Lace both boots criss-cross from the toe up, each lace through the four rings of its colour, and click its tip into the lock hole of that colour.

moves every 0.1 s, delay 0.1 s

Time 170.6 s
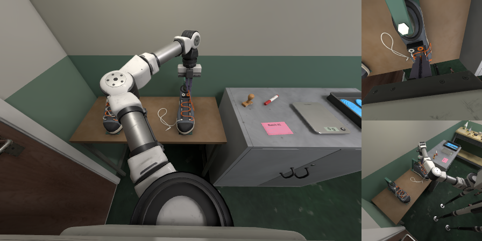C551 R510602386501599483600499500004e455555324

hold
hold
hold
hold
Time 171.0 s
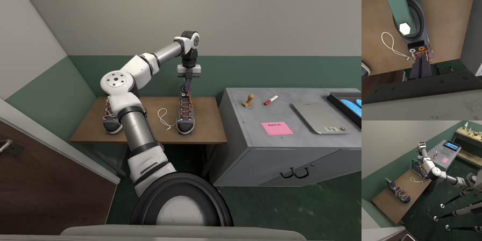C551 R510602386500599483600500500004e456555324

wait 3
R501504501
R501507503
R501509504
R501508504
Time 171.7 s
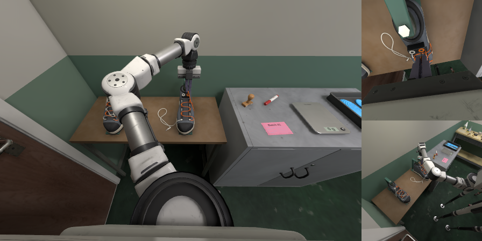C551 R510605387500599483600500500004e456556325

R500506503
R499504502500500500500
hold
hold
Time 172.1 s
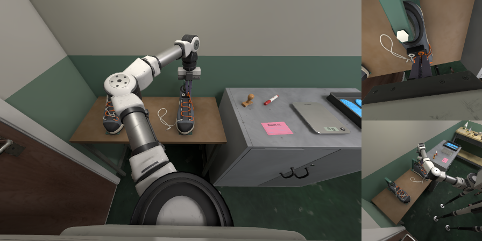C551 R510606388501598483600499500005e457557325

hold
R499503502
R499505503500500500510
hold
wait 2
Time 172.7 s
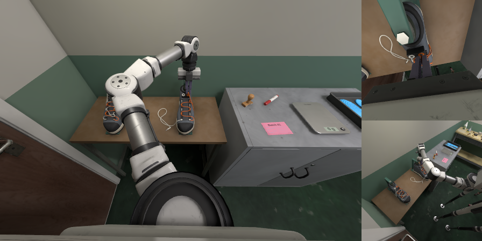C551 R510607388501598482600499500015e457558326

R499499499503500501500
R500491494512500501500
R501484489521500500500
R501486490527500499500
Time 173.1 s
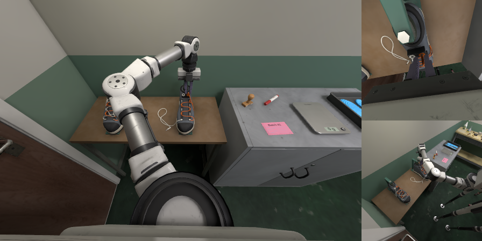C551 R510605387500600493600500500015e450554320

R500494495528500499500
R500499499528500500500
R501499499527500500485
R501498499517500499500
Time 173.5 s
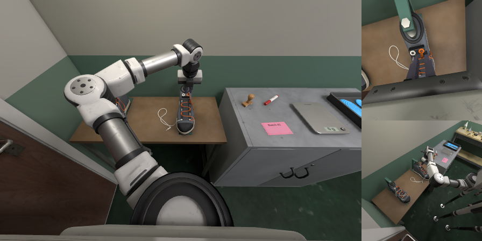C551 R510603385500594533600500500015e438551309

R501499499
R500500501501500500500
hold
R500500500
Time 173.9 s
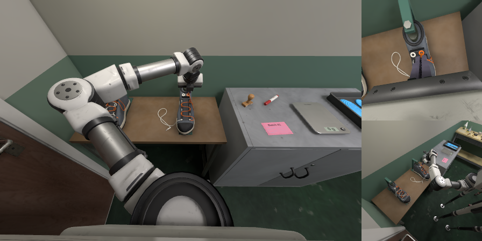C551 R510602385500590543600499500000e436551307

R500501500
R500504501
R500507503
R500510504
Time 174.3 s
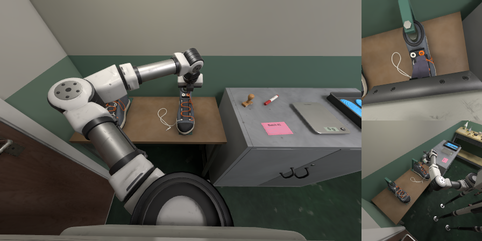C551 R510604385500590543600499500000e436551308

R500511505
R500511505
R500514506
R500512504
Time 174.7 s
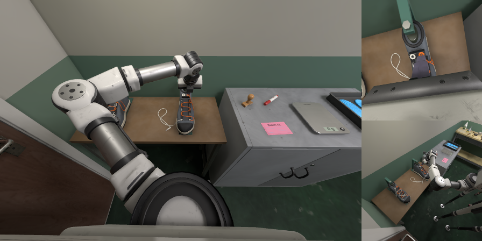C551 R510605387500590543600499500000e437553309

hold
hold
R499506501
R499500499498500500515
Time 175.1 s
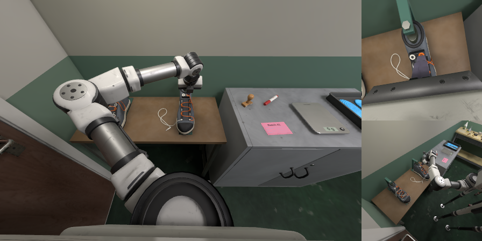C551 R511606387500590544600499500000e437553309

R500499499
R500499499
hold
hold
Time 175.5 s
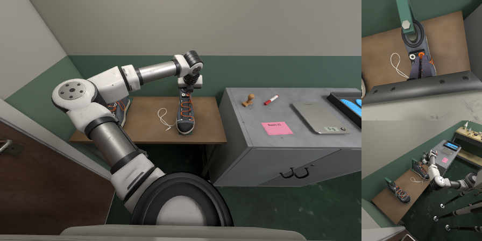C551 R510605386500591542600499500015e437552308

hold
hold
R500504502
R500508504500500500485
R500507503
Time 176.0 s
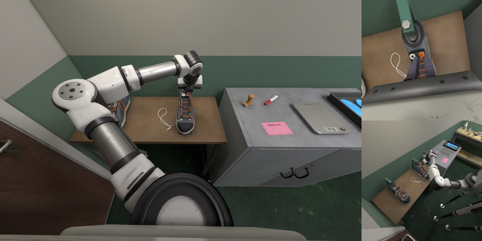C551 R510606386500591542600499500015e437553309

R500503501
hold
hold
hold
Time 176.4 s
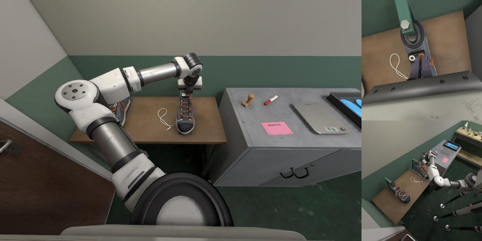C551 R510607387500591542600499500005e437553309

hold
hold
R500500500
hold
hold
R500499500500500500510
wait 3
R500497498
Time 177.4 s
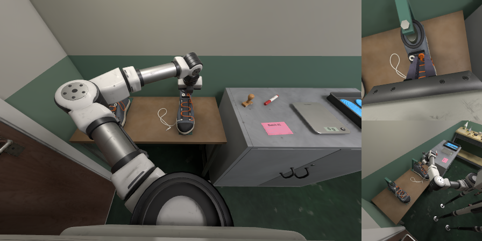C551 R510607387500591542600499500015e437553309

R500492495
R500485493
R500481492
R500484493
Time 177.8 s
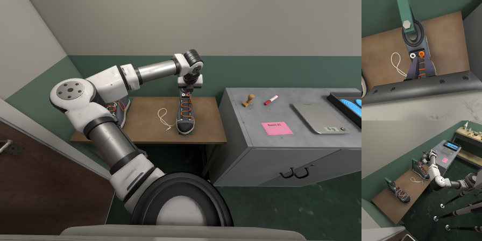C551 R510602384500591542600499500015e436550307

R500491496
hold
hold
hold
R494505494497484499500
